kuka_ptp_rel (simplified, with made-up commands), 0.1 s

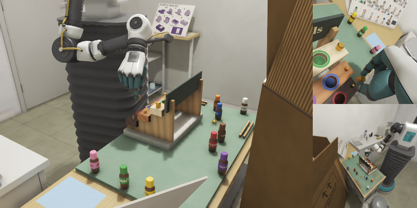R joints -14 18 123 -21 -106 83, 279 -395 162, 0 0 -100, 11 -99 0, 4, tips 16 33 124, 16 60 125, 7 44 65, -10 42 58, -22 41 52. Torso joints 450. Base. Camera 577 -1140 513, -27 86 -43, 95 30 0

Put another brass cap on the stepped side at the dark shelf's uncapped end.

PTP_REL {A1 -0.23, A2 -0.52, A3 -1.75, A4 -0.34, A5 0.84, A6 2.14}
GRIP(0.0)
